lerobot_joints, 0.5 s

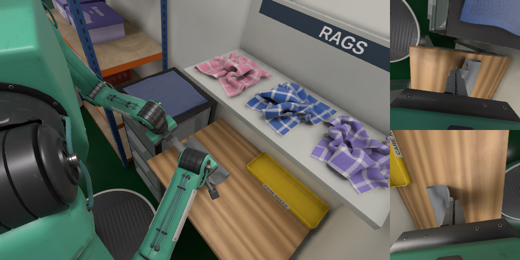R joints 0 24 -28 124 12 -91 -65, 443 -175 895, 35 7 -93, -92 -18 -36, 2. L joints 17 17 -61 120 3 -107 -16, 396 38 904, 35 7 -94, 92 18 35, 2. Torso joints 791. Base. Camera 188 -430 1575, 38 54 -76, 87 -48 9
{"right_j1.pos": -0.2, "right_j2.pos": 23.9, "right_j3.pos": -28.4, "right_j4.pos": 123.6, "right_j5.pos": 12.5, "right_j6.pos": -91.3, "right_j7.pos": -64.5, "right_grip.pos": 2, "left_j1.pos": 17.0, "left_j2.pos": 17.1, "left_j3.pos": -61.5, "left_j4.pos": 119.8, "left_j5.pos": 3.4, "left_j6.pos": -106.6, "left_j7.pos": -16.0, "left_grip.pos": 2, "t1.pos": 791.0, "forward.pos": 0.0, "left.pos": 0.0, "turn_left.pos": 0.0}

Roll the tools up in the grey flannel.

{"right_j1.pos": 3.8, "right_j2.pos": 22.3, "right_j3.pos": -27.8, "right_j4.pos": 122.2, "right_j5.pos": 9.3, "right_j6.pos": -83.9, "right_j7.pos": -65.4, "right_grip.pos": 3, "left_j1.pos": 23.0, "left_j2.pos": 18.2, "left_j3.pos": -61.4, "left_j4.pos": 118.9, "left_j5.pos": -1.4, "left_j6.pos": -104.3, "left_j7.pos": -17.9, "left_grip.pos": 3, "t1.pos": 790.8, "forward.pos": 0.0, "left.pos": -0.1, "turn_left.pos": 0.0}
